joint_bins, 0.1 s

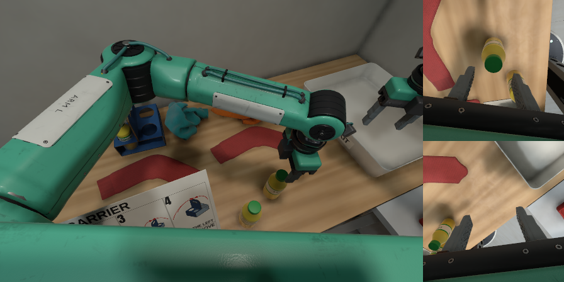R joints 119 78 -120 116 -86 85 -134, 478 -435 264, 0 0 -100, -16 -99 0, 70. L joints 84 -9 -94 97 83 -88 20, 378 -192 189, 0 1 -100, -100 -6 0, 58. Torso joints 703. Base. Camera 126 -2 681, 56 2 -83, 3 -100 0

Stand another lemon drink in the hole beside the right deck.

128 128 128 128 128 128 128 161 128 128 128 128 128 128 128 135 128 128 128 128
